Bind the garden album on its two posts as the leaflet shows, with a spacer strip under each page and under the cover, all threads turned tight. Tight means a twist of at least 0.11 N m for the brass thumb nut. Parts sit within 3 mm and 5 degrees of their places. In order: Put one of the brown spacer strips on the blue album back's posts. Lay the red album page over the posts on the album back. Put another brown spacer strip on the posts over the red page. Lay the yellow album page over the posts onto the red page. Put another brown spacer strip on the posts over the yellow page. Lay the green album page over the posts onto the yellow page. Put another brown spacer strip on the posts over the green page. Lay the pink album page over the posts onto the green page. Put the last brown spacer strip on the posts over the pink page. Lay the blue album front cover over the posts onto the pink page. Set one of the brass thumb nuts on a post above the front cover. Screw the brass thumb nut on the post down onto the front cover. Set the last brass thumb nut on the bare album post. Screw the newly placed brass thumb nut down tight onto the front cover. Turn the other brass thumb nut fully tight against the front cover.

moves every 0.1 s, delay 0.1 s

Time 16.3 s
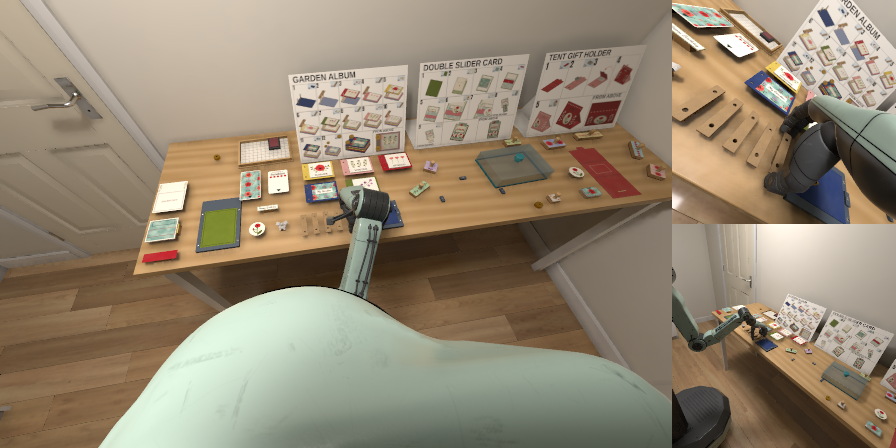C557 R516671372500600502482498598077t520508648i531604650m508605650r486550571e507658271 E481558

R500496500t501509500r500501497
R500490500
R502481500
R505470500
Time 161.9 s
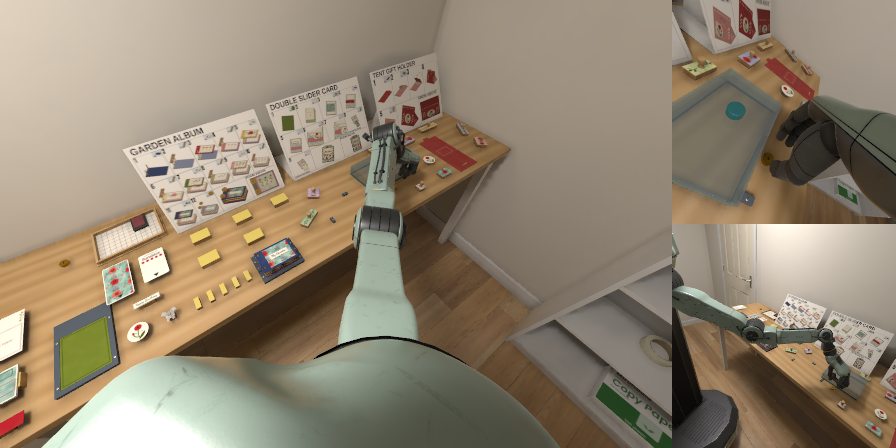C552 R565661441500600500582500557036t520529649i531584650m508583650r487548580e527606336 E533552

hold
R500500500
hold
hold
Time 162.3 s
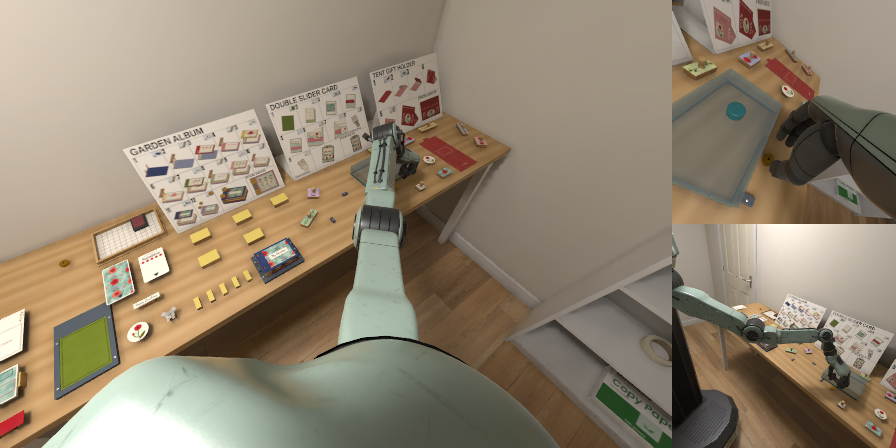C552 R564661442500600500582500557036t520529649i531584650m508583650r487548580e527606336 E533552

hold
R500504500
R500510499500500501500
R500516499
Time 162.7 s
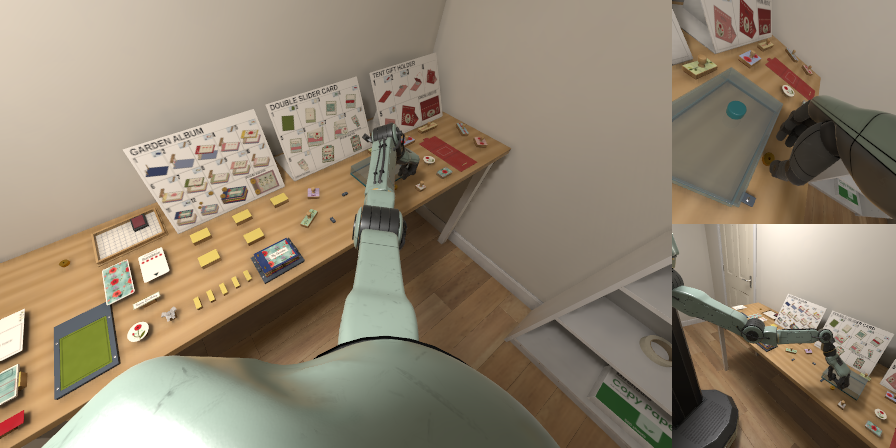C552 R564662442500600500582500557036t520529649i531584650m508583650r487548580e527606336 E533552

R500520499
R499519499
R499516500500500500500
R500511500
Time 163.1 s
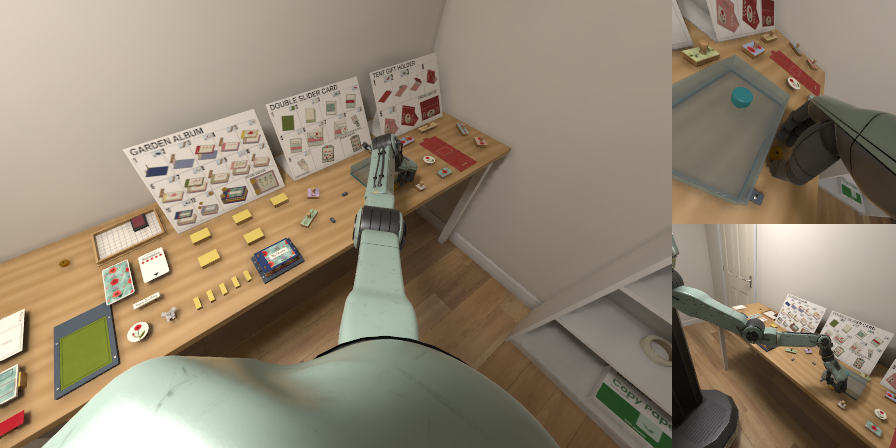C552 R564671441499600500582501557036t520529649i531584650m508583650r487548580e527606335 E533552

R500506500
hold
hold
Rt500502500i500498500m500498500
Rt500505500i500495500m500495500
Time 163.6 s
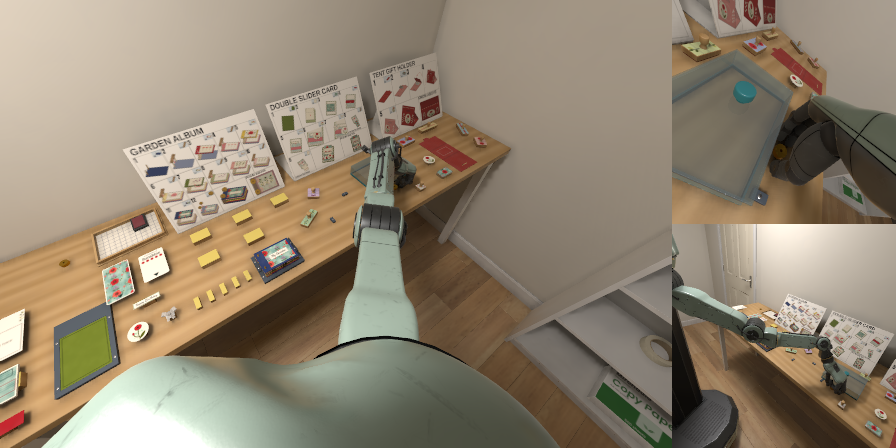C552 R564673441500600500582500557036t520529649i531584650m508583650r487548580e527605336 E533552

Rm500495500
Rt500505500i500495500m500495500
Rt500504500i500495500m500495500
Rt500504500i500495500m500495500
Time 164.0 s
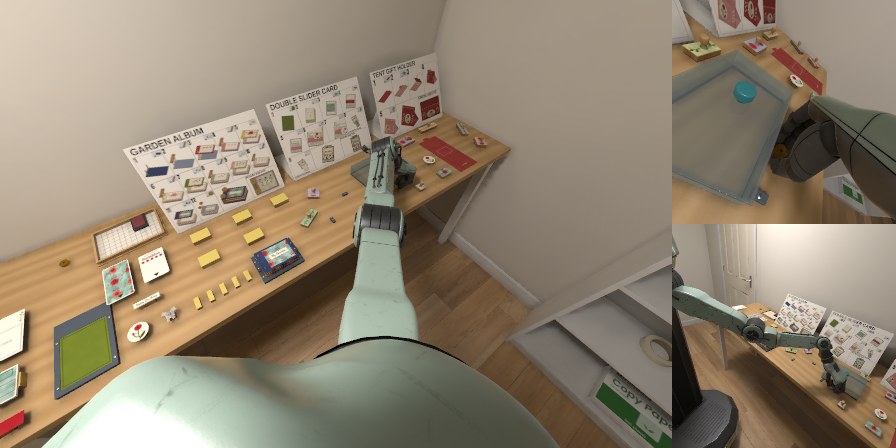C552 R564673441499600500582500557025t520534649i531578650m508577650r487548580e527605336 E533552

Rt500504500i500494500m500495500
Rt500504500i500494500m500495500
Rt499500500i500499500m500494500
Rt500503499i499497499m500499499
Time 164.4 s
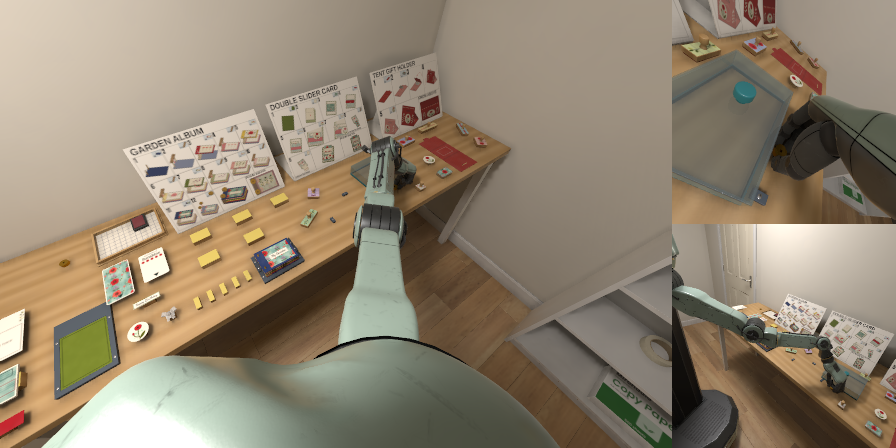C552 R564673441500600500582500557018t520536649i531573651m508572650r487548580e527605336 E533552

Rt500508498i499496498m500499498r500501498
Rt501512497i499495498m500498498r500500496
Rt501512497i499495498m500496498
Rr500500496
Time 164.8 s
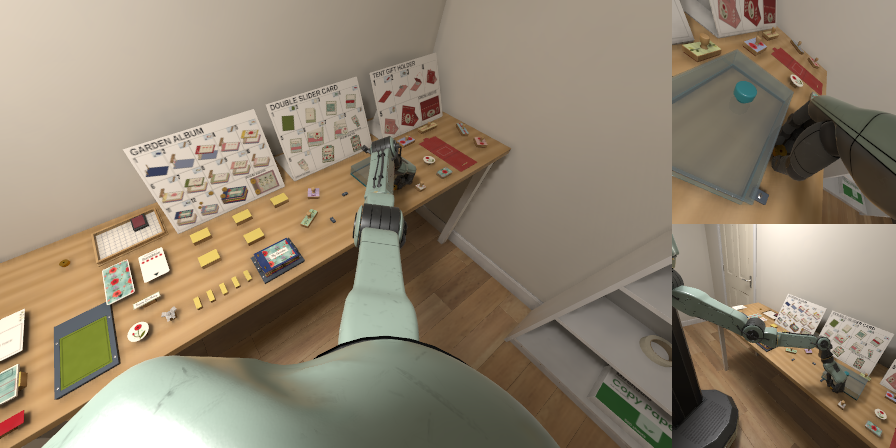C552 R564673441499600500582501557016t519537649i531573650m508571649r487548577e527605336 E533552

Ri499494499r500500497
Rr500500497
Rr500501497
hold
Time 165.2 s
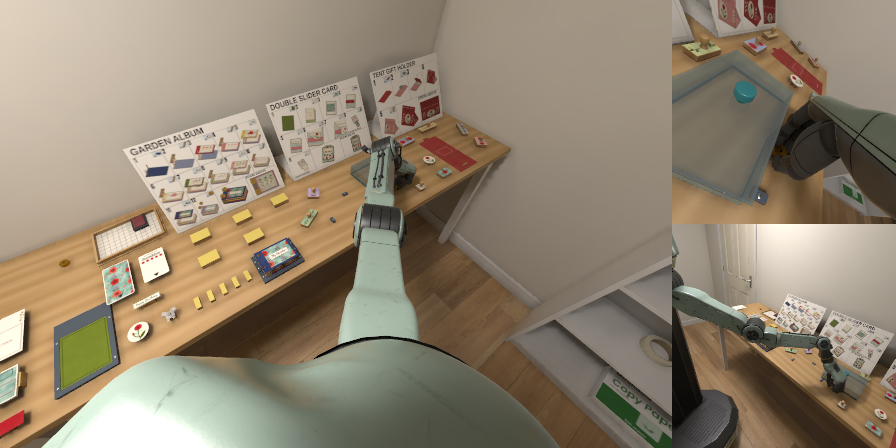C552 R564673441499600500582500557016t519537649i531573650m508571649r487548573e527605336 E533552

R501498500r500501497
R501493500e500491501
R500486500i499494498r500501497e500483501
R500480500e500479501
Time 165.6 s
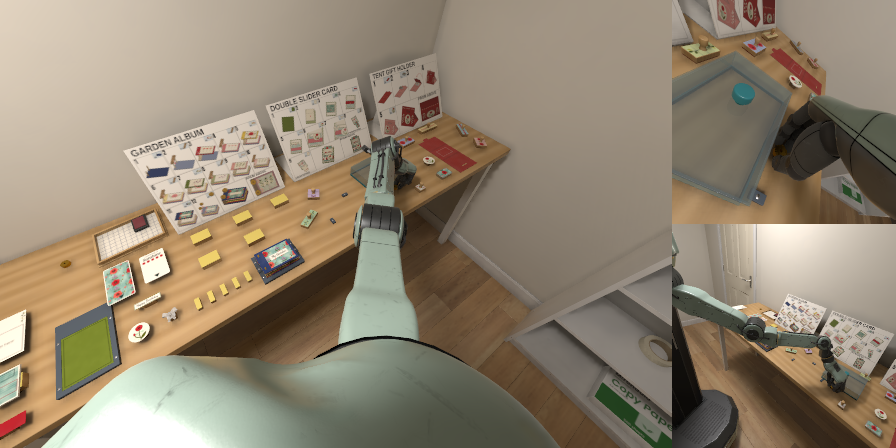C552 R564673441499600500582501557016t519537649i531573651m508571649r487550570e527606336 E533552

R499478499e500480500
R500474500t502511497r500502499e500480500
R500475500e500480500
R500477500e500479500
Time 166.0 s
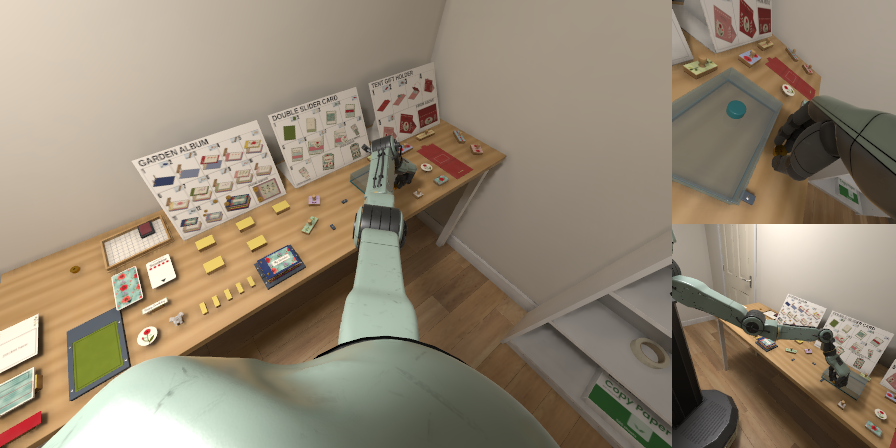C552 R564671441500600500582500557016t519537648i531573650m508571649r487551568e527606336 E533552

R500478500e500479500
R500479500e500479500
R500479500e500479500
R500479500e500479500
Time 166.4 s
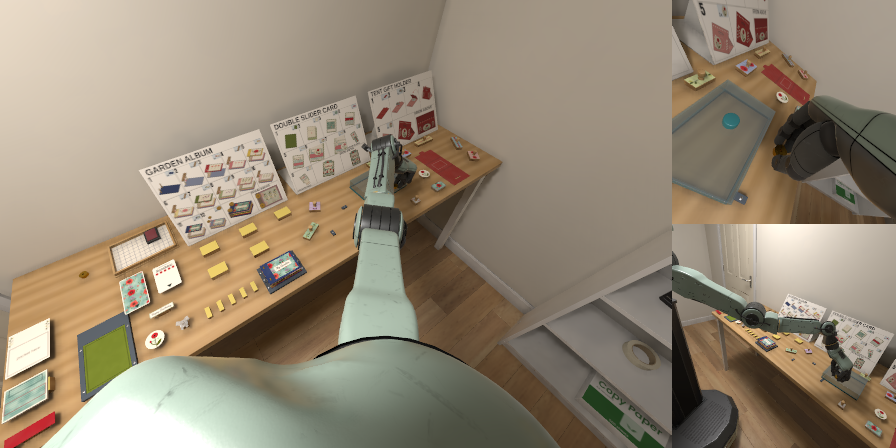C552 R564671441499600500582500557016t520537648i531573650m508571649r487552567e527606336 E533552

R500480500e500479500
R500481499e500479500
R500479499e500479500
R500477500e500478500
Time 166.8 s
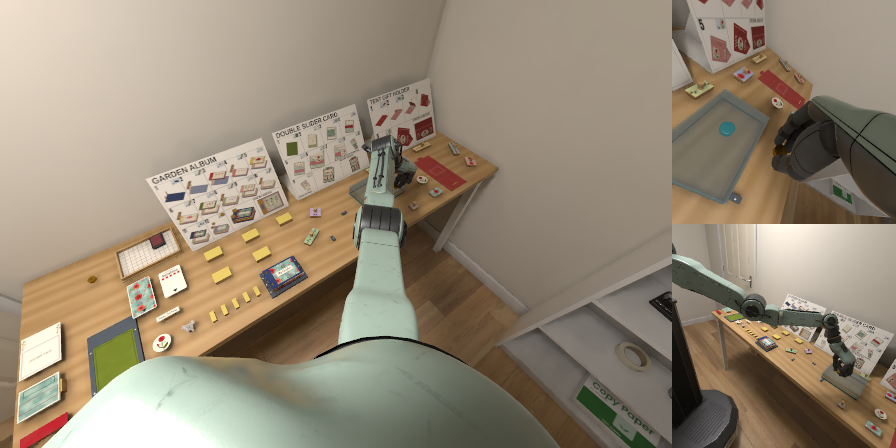C552 R564672441499600500582500557016t520537648i531573650m508571649r487552567e527606336 E533552

R500477500e500478501
R500479500e500478501
R500480500e500479500
R500480500e500479500
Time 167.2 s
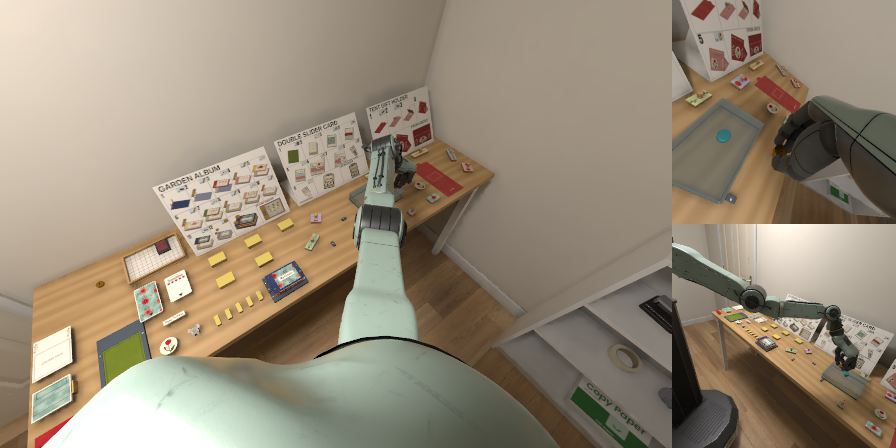C552 R564671441499600500582500557016t520537648i531573650m508571649r487552567e527606336 E533552

R500481500e500479500
R500484500e500478501
R500489499e500482501
R500494500e500491500
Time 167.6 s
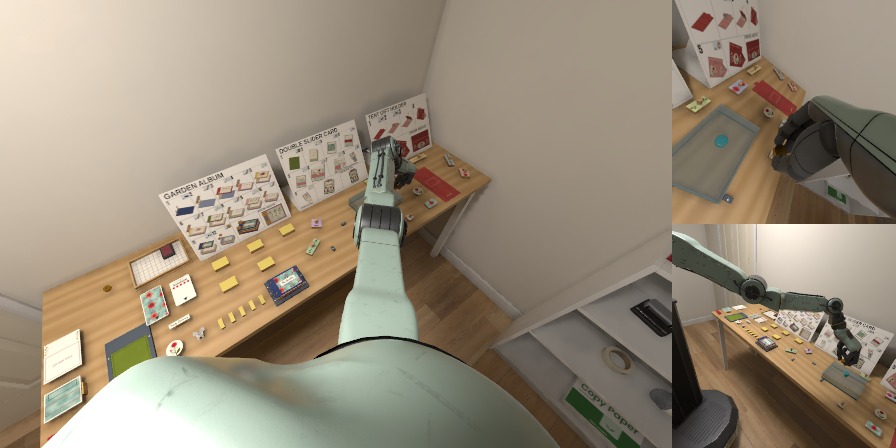C552 R564673441499600500582500557016t520537648i531573650m508571649r487552567e527606336 E533552

R500499500e500499500
Re500502500
hold
hold
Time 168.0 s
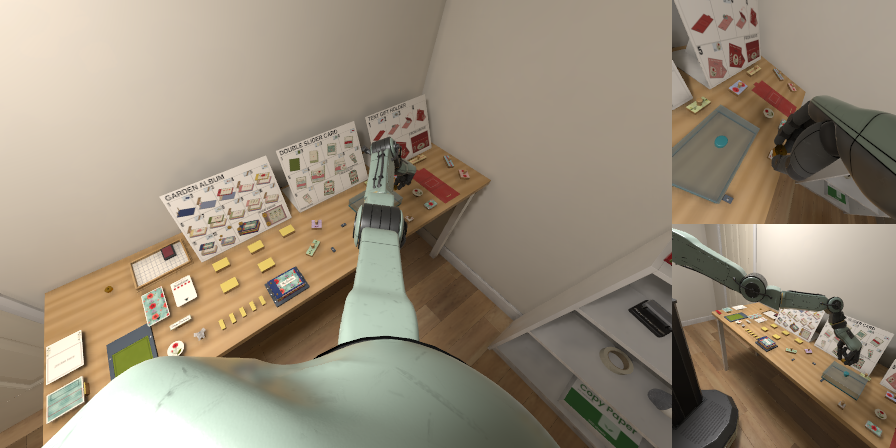C552 R564673441499600500582500557016t520537648i531573650m508571649r487552567e527605336 E533552

R495500495500498500500
R489502490500495500500
R483505486500493500500i499493498m500497500
R480505484500492500500
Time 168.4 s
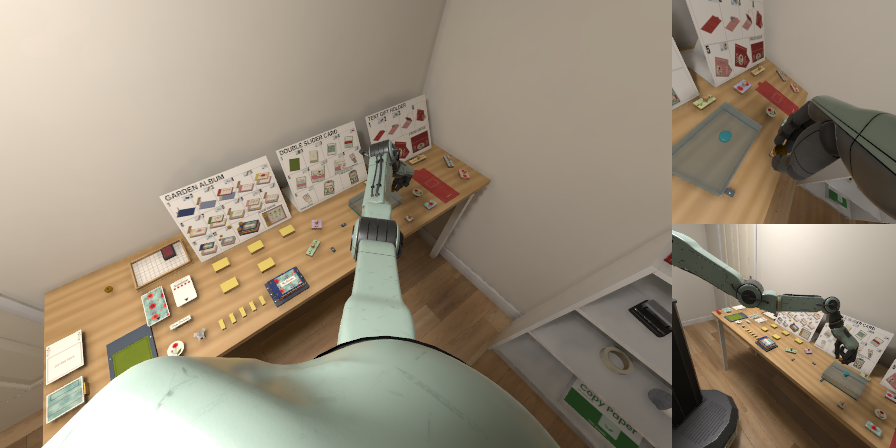C552 R561674438500600500579500561016t520537648i531573650m508571649r487552567e526612332 E533552

R479506482500492500500
R476507479500490500500
R471508475499488500500
R467509472499487500500
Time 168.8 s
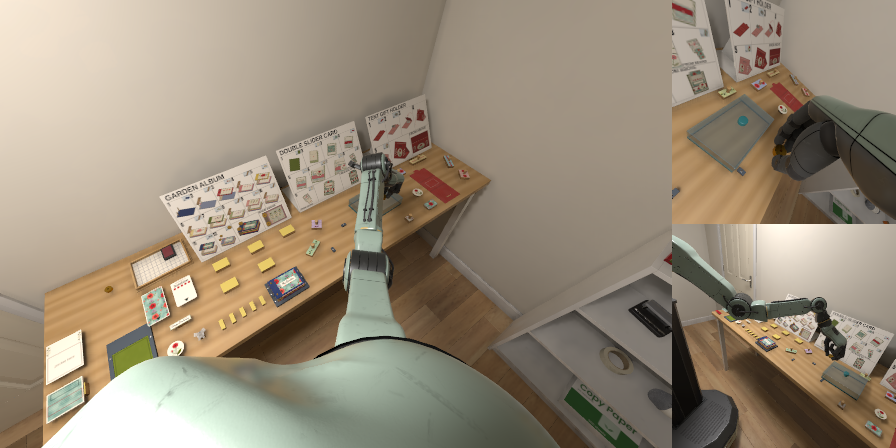C552 R550677430500600500569500572016t520538648i531573651m508571650r487552567e522628321 E533552

R463510469500485501500
R461511467500484501500
R460512466499484500500
R460512466499484500500
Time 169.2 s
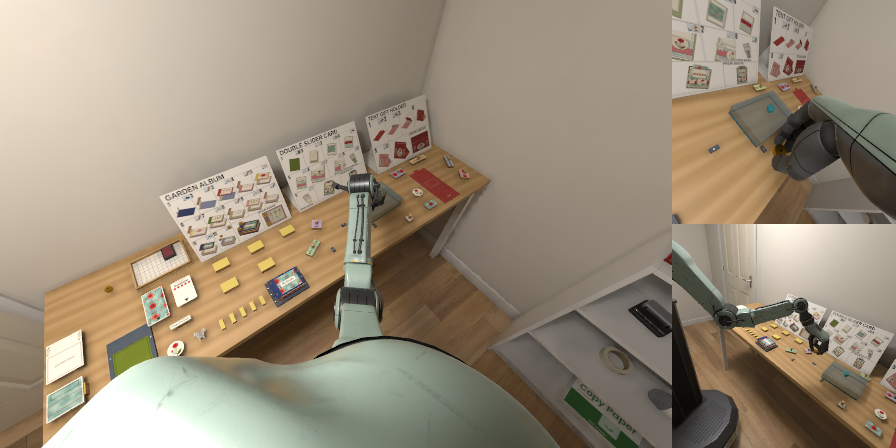C552 R534681416500600501551499586016t520538648i531573651m508571650r487552567e517643305 E533552

R459512466499483501500
R459512467499483501500t501510498m499496498
R459512467499484501500
R459512466499484501500
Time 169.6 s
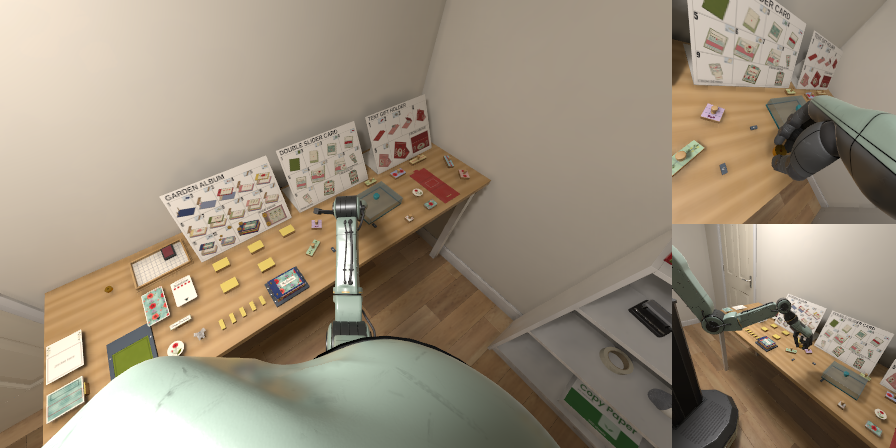C552 R516686400501600500527500596016t520537649i531573650m508571650r487552567e512652289 E533552

R460512466499483501500
R460512466499483501500
R459512467500484501500
R459512467500484501500
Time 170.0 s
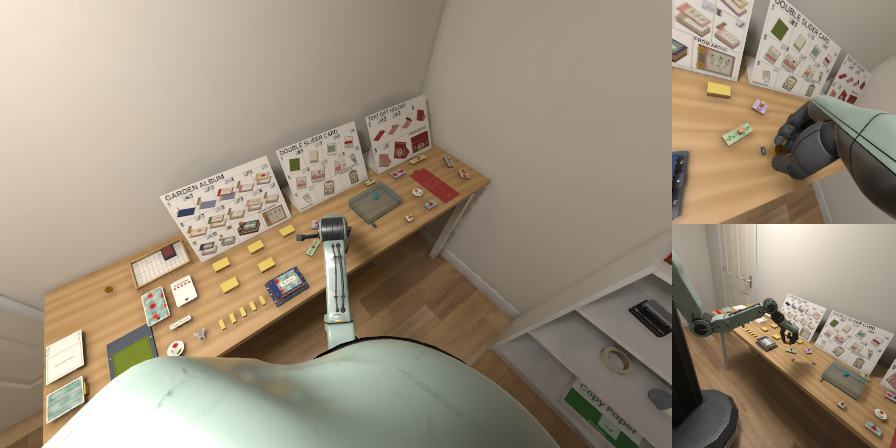C552 R498691385500600500502500600015t520537649i531573650m508571650r487552567e509658274 E533552

R459511467499483500500
R459511466499483500500
R459512466499484501500
R460512467499484501500
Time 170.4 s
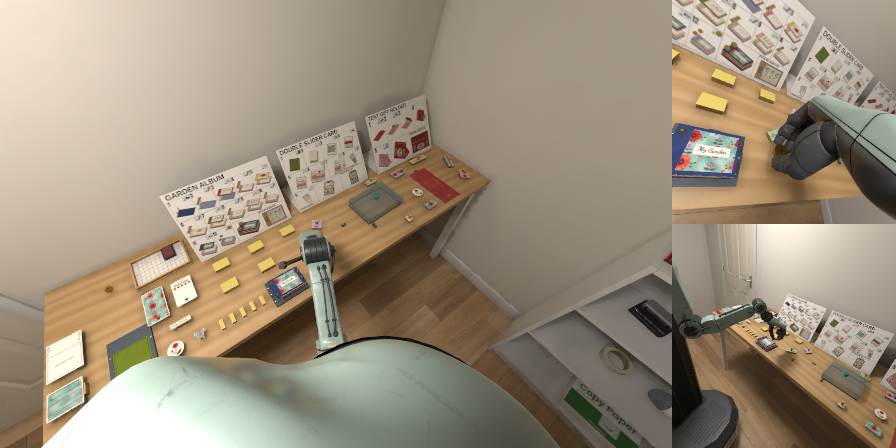C552 R479696370501600500477500597015t520537649i531573650m508571650r487552567e508661262 E533552

R460512467500483501500
R460512467500483501500
R463511469499485501500
R467510474499487501500
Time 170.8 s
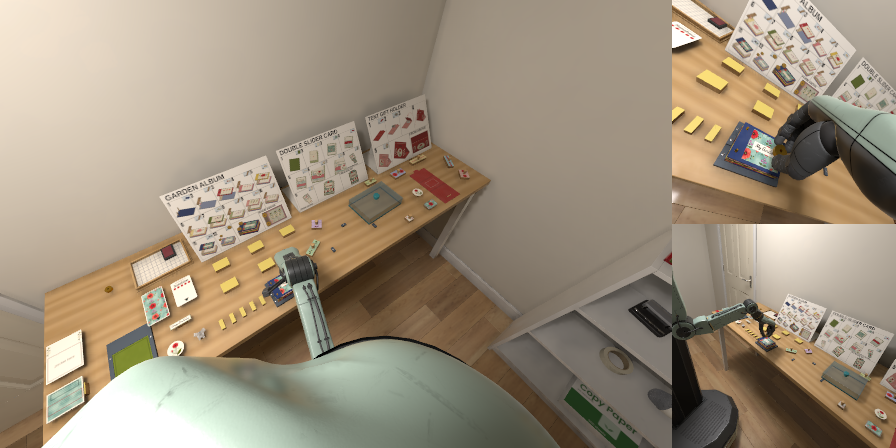C552 R462701355501600501453500588015t520537649i531573650m508571650r487552567e509662252 E533552

R477514482499491501500
R486516489500495501500
R493514495500497501500
R499511498
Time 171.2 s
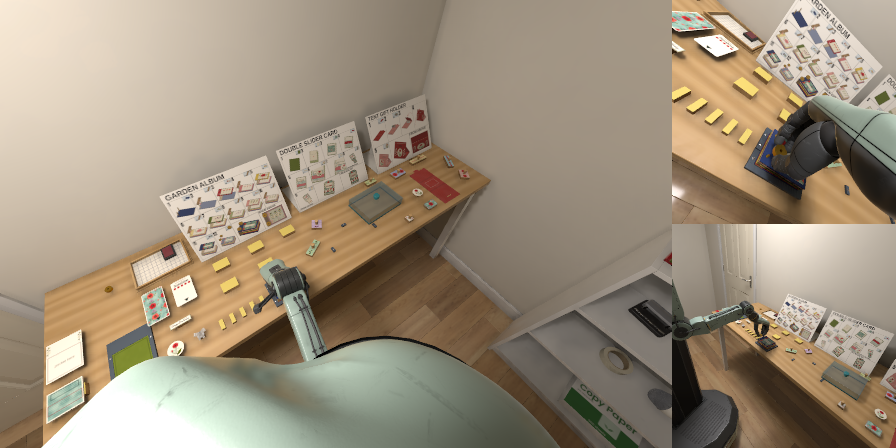C552 R452707347501600500443500582015t520537649i531573650m508571650r487552567e510662249 E533552

R501506500
hold
hold
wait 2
R499501499
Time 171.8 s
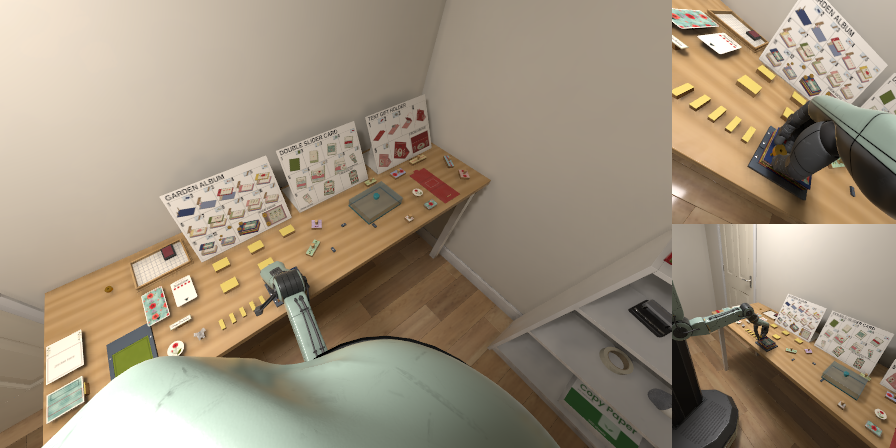C552 R452710347500600500442500582015t520537649i531573650m508571650r487552567e510662248 E533552

R497502497
hold
hold
R500500500
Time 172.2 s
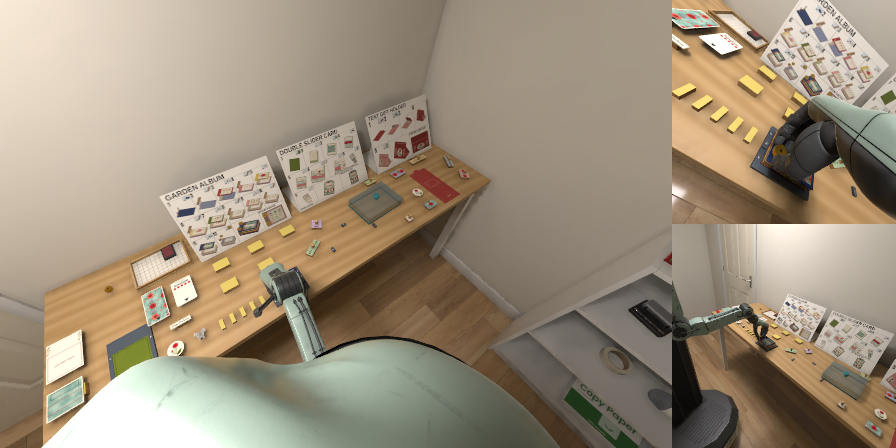C552 R452710347500600500442500582015t520537649i531573650m508571650r487552567e510662248 E533552

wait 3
R500501500t501512496i499492497
R501502500
R501502500m500496498
R501502500
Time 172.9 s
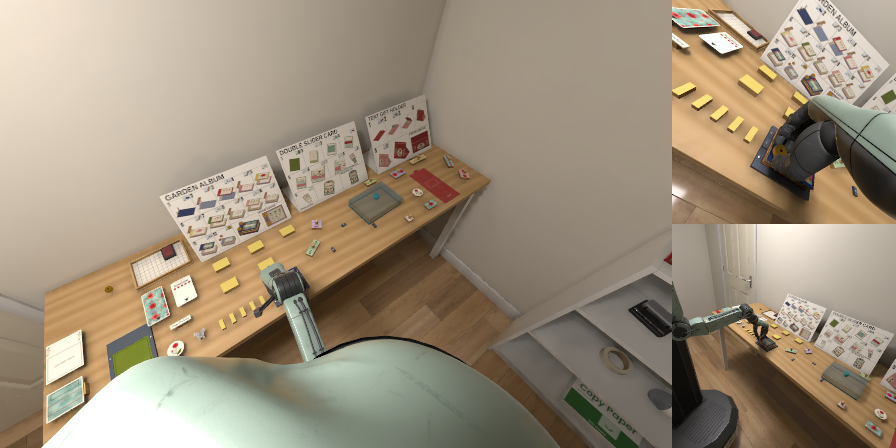C552 R452711347500600500442500582015t519538648i531573650m508571650r487552567e510662248 E533552

R500501500
hold
R499501500
R499501499
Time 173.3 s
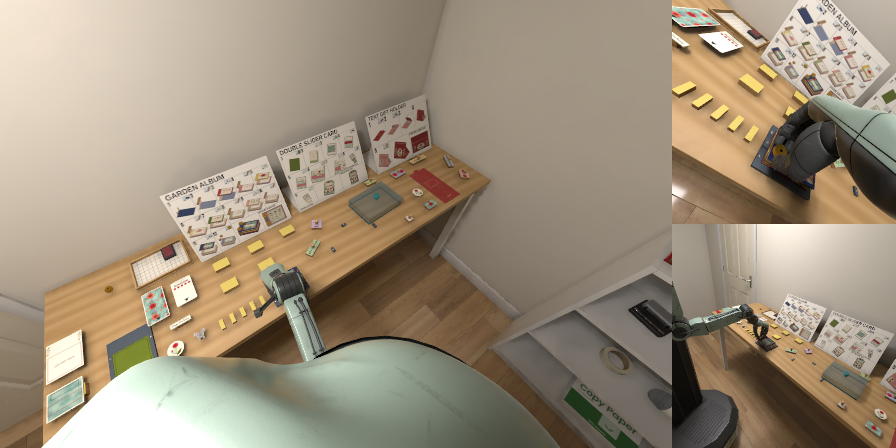C552 R452711347500600500442500582015t519538648i531573650m508571650r487552567e510662248 E533552

R500501499
R501501499
R501502500
R500502501500502500500
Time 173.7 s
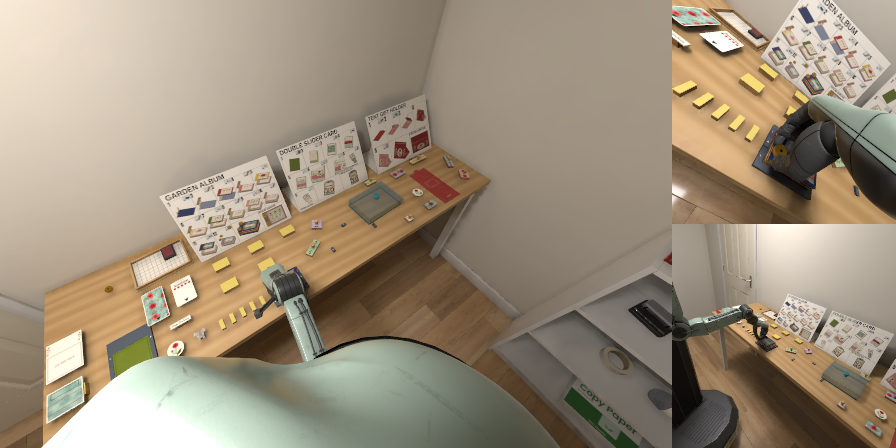C552 R452712346500600500442500582015t519538648i531573650m508571650r487552567e511662247 E533552

R500502501500511500500
R500501500500520500500
R501501499500524500500
R501501500500525500500
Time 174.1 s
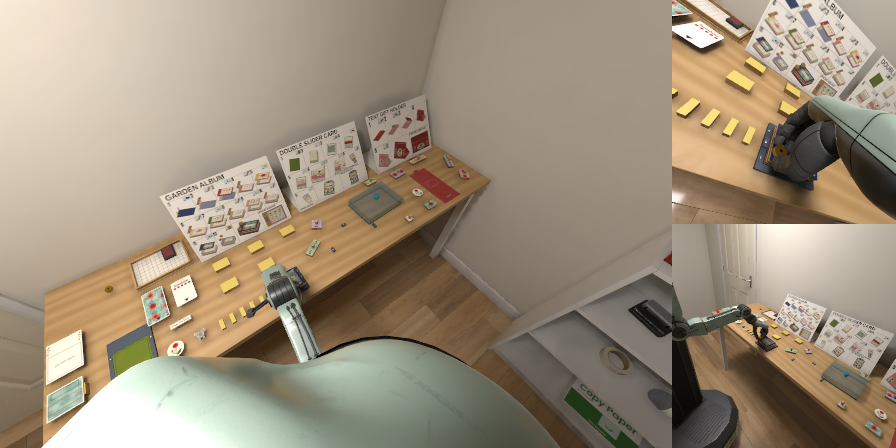C552 R452713347500600500461500592015t519537648i532572650m508571650r487552567e511662247 E533552

R500501500500526500500
R500501500500527500500
R500501500500529499500
R500501500500530499500
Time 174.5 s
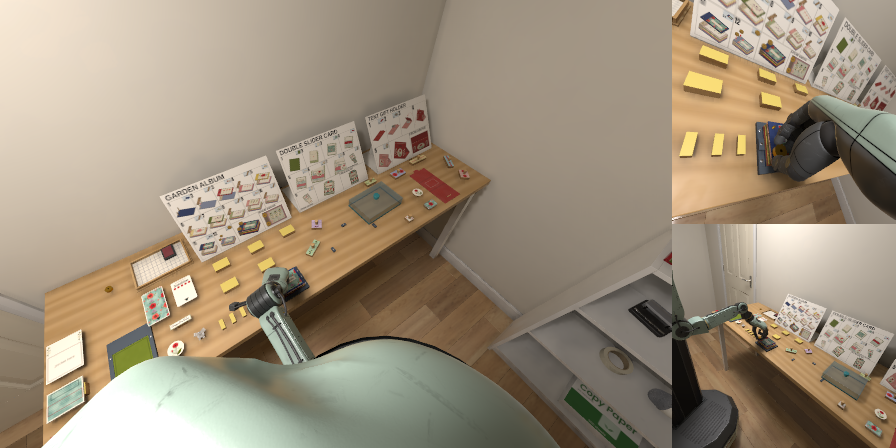C552 R452713346500600500501500600015t519537648i532572650m508571649r487552567e510662248 E533552

R500501500499533500500
R500501499499535500500
R500501500500537500500t503513497i498492498
R500501500499539500500
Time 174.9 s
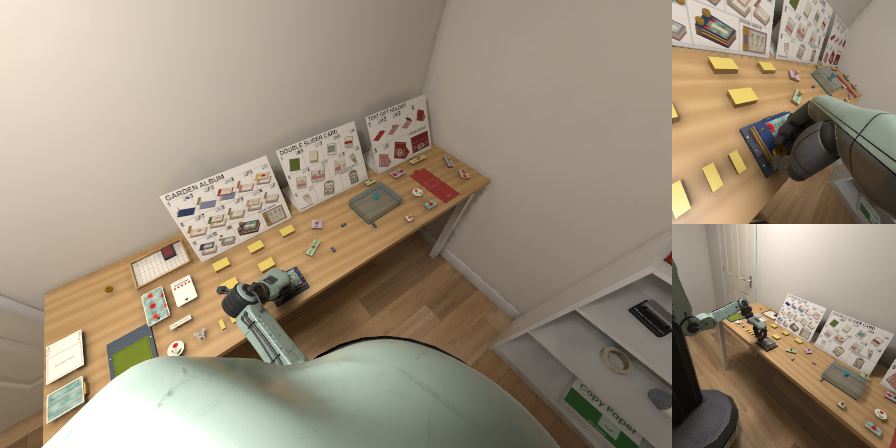C552 R452713346499600500551500586015t519537648i532572650m508571649r487552567e502661255 E533552

R500501500499540500500
R500501500499537499500
R500500500499523499500
hold
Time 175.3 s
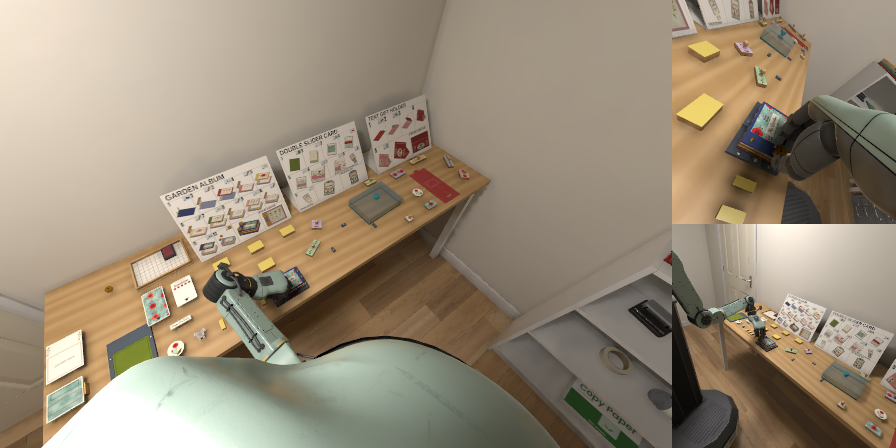C552 R452712346500600501589500546015t520537648i531572650m508570649r487552567e490658267 E533552

hold
hold
Rt501507499i499496499m500499500
Rt499500500i500499500m500501500
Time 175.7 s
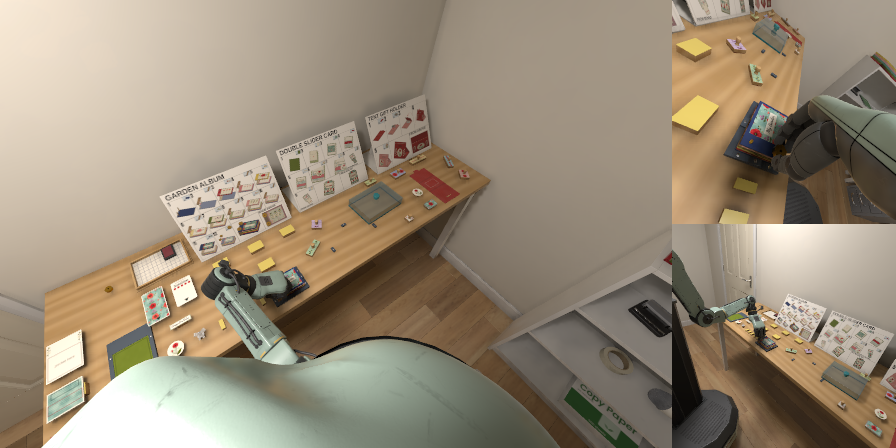C552 R452712346500600500590500544015t520537649i531572650m508570649r487552567e488657269 E533552

Rt500499500i500501500
hold
Rt500500499i500501500m500501500
Rt500499500i500502500m500502500
Rt500496500i500505500m500506500r500500501
Rt500495500i500506500m500507500r500498505
